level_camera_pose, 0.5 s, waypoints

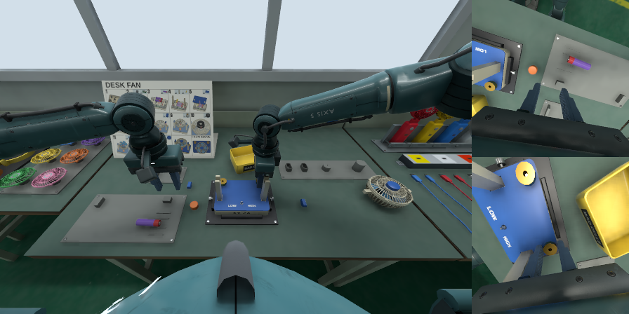R 77 390 326, 0 100 -1, 5 1 100, 29. L -183 341 265, 0 100 0, -100 0 -8, 39. Base. Head 0 42. Camera 448, 0 67 74, 100 0 0
R519598331500600499505501600029 L454585316500600500400500492039 B500500500 E500500

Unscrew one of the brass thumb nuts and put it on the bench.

R519598331501600500419501558015
